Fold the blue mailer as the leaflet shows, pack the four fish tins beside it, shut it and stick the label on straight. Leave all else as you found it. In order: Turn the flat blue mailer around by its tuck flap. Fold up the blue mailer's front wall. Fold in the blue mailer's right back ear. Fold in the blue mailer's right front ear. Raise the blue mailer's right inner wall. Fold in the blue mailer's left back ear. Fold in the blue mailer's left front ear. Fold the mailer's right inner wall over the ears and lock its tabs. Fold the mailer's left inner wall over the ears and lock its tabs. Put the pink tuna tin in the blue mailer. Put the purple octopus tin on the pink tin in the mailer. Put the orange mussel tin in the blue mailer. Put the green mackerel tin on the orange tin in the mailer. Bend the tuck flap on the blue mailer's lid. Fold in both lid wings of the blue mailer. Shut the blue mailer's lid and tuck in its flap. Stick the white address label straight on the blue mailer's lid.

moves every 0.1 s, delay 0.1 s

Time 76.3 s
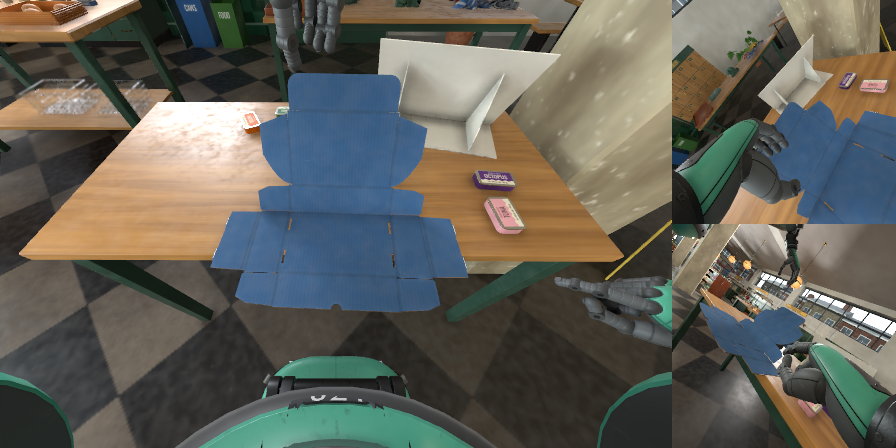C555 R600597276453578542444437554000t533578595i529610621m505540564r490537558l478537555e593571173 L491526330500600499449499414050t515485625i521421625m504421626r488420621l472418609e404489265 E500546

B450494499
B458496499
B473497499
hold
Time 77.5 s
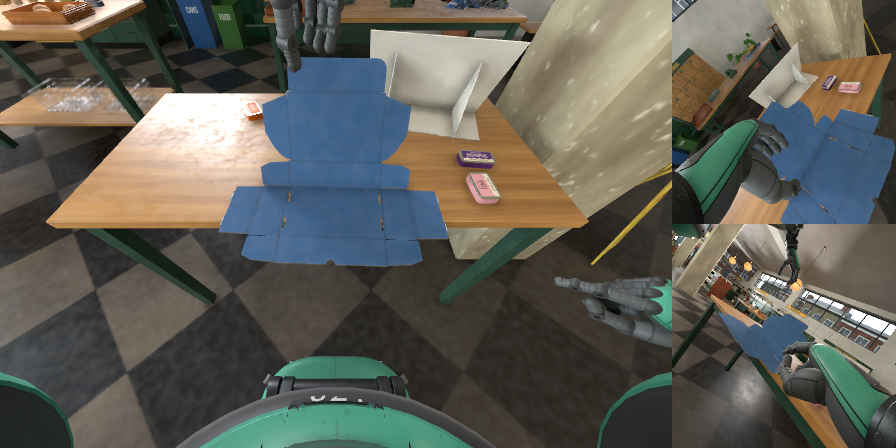C555 R600597277453577543444437553000t533578595i529610621m505540564r490537558l478537555e592571178 L491526330500600500449500414050t515485625i521421625m504421626r488420621l472418609e403489270 E500546

hold
R481510499504500504500 L496519505502509501500
R462521500507500507500 L492539511504519503500
R450528501509500509500e464520494 L488553516505524503500e483531510
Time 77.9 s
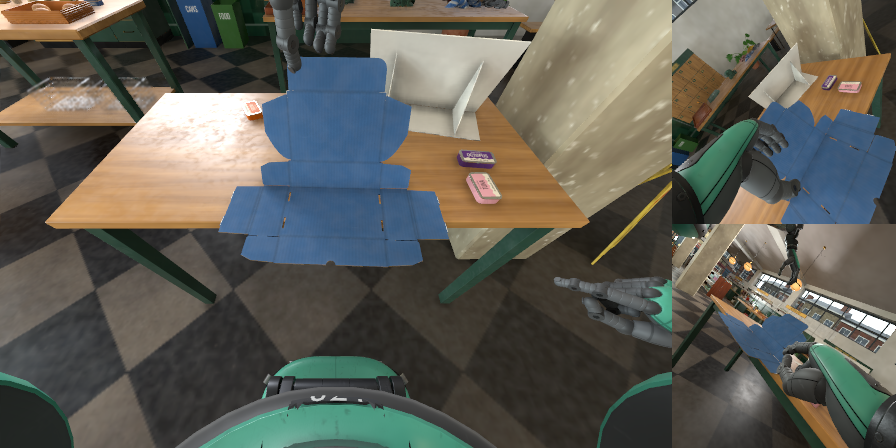C555 R598598277452576544445435552000t533578595i529610621m505540564r490537558l478537555e590572178 L491527331500600501445501416050t515485625i521421625m504421626r488420621l472418609e402490271 E500546

R450527502509500509500e465517496 L487552516505525503500e485530508
R451528501509500510500e467515498 L488552516506524503500e487531508
R452528500510500510500e475509497 L489551514506525503500e489532509
R452528500510500510500e484503497 L489551514506524503500e493531508
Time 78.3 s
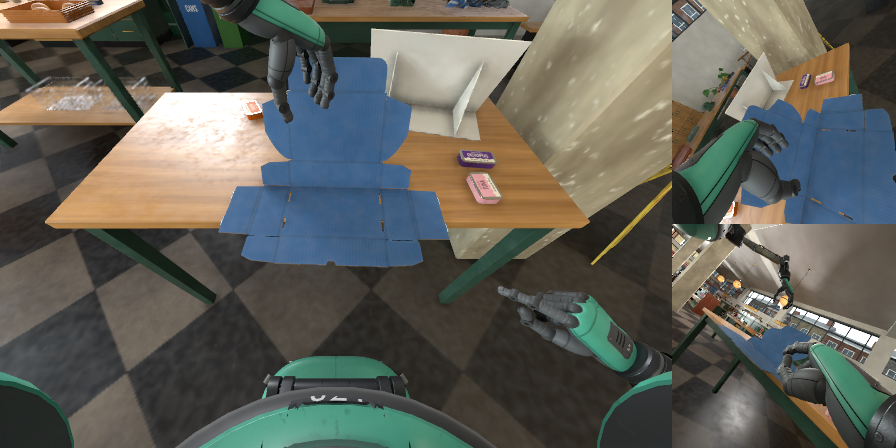C555 R575610278442561554456421542000t533578595i529610621m505540564r490537558l478537555e574581176 L486551338496599509418503443050t515485625i521421625m504421626r488420621l472418609e396506275 E500546

R451528500509500509500e487504499 L488551515505524503500e495531509
R451527501509500509500e488507503 L489551515505524503500e498531510
R451528501509500509500e487512507 L489552515505524503500e500532510
R452528503509500510500e482516512 L490552513505520503500e502529509
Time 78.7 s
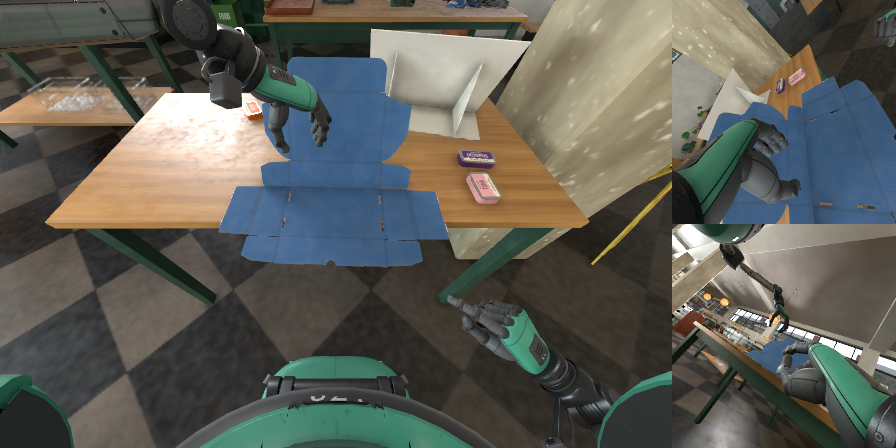C555 R555620278435545561467411531000t533578595i529610621m505540564r490537558l478537555e569583177 L482571344497599517404502473050t515485625i521421625m504421626r488420621l472418609e395518279 E500546

R452528506509500510500e476521518 L492554510504516502500e503528508
R454526514509501509500e474524526 L496553506503510501500e504524507
R456525522509501509500e476526533 L498554502e505523506
R458523529508501508500 L500554501e506522506
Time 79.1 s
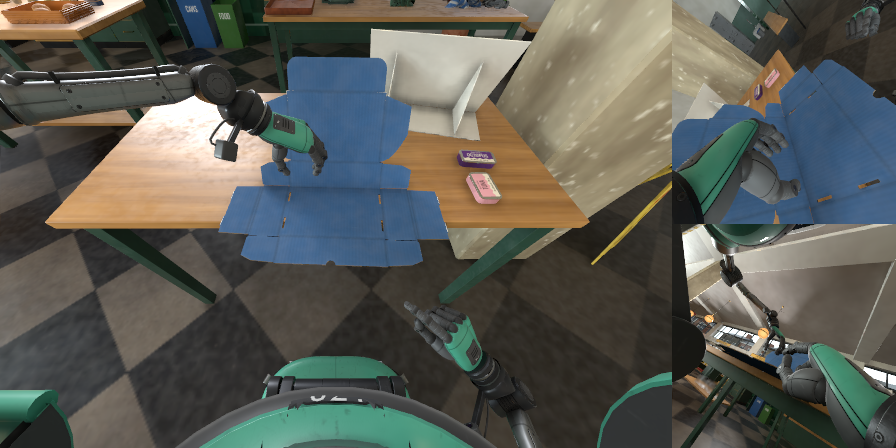C555 R536631282431528567480404519000t533578595i529610621m505540564r490537558l478537555e559593187 L479593347499598522400500493050t515485625i521421625m504421626r488420621l472418609e396529282 E500546

R460521534508501508500e486525544 L500553500500501500500e506522505
R463519537507501507500e491523548 L500539500
R465517540507501507500e493519551 L500524499
R470511544504501504500e496515550 L500514500
